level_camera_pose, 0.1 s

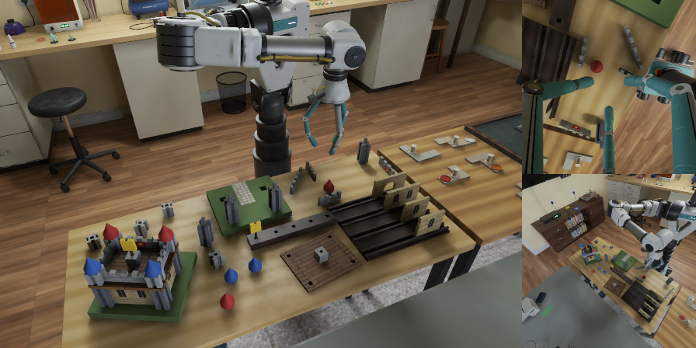R 165 571 862, -2 100 2, -23 -2 97, 52, tips 0 -33 200, 28 16 199, -28 16 200. Base. Camera 720, -2 61 79, 100 4 0
R541643466498600502477498597052t500500500i500500500m500500500 B500500500

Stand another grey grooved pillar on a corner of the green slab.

R554643476500600501483499598052t500499500m500500499
